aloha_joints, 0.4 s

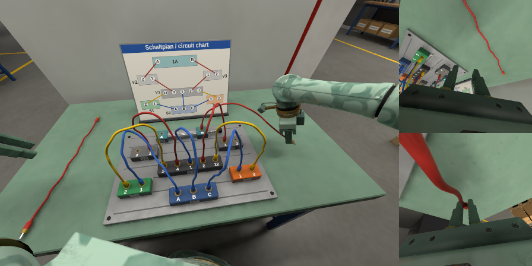R joints 102 22 -114 70 126 -112 6, 560 -242 79, -8 -40 -91, 98 -22 1, 13. L joints 52 131 -67 119 -63 57 107, 271 519 180, 36 -24 -90, 56 83 1, 34. Torso joints 340. Base. Head 12 47. Camera 143 17 495, 66 14 -74, 21 -98 0
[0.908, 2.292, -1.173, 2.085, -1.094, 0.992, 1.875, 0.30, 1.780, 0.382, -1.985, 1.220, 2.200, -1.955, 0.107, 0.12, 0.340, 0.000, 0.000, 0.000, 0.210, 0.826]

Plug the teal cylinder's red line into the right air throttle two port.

[0.907, 2.293, -1.173, 2.086, -1.095, 0.991, 1.877, 0.30, 1.819, 0.528, -1.831, 1.427, 2.216, -1.794, 0.084, 0.00, 0.339, 0.000, 0.000, 0.000, 0.208, 0.826]
